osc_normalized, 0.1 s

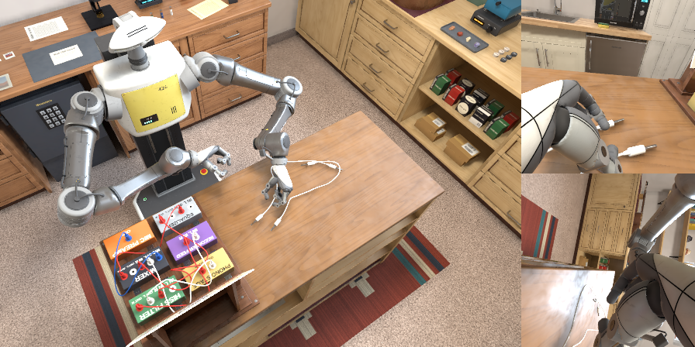R 432 135 120, 63 54 -56, -65 76 0, 12, tips 16 31 122, 18 71 123, 7 47 80, -11 43 71. L 612 216 55, 15 -65 -74, -97 -23 0, 12, tips 16 -31 122, 18 -71 124, 7 -47 80, -11 -43 72. Base. Camera 1171 -192 1288, -47 30 -83, 52 85 2

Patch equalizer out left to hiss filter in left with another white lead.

[0.000, 0.000, 0.000, 0.000, 0.000, 0.000, 0.76, 0.000, 0.000, 0.000, 0.000, 0.000, 0.000, 0.000, 0.000, 0.000, 0.000, 0.000, 0.000, 0.008, -0.056, -0.046, 0.000, 0.000, 0.000, 0.77, 0.000, 0.000, 0.000, 0.000, 0.000, 0.000, 0.000, 0.000, 0.000, 0.000, 0.000, 0.000, 0.000, 0.000, 0.000]
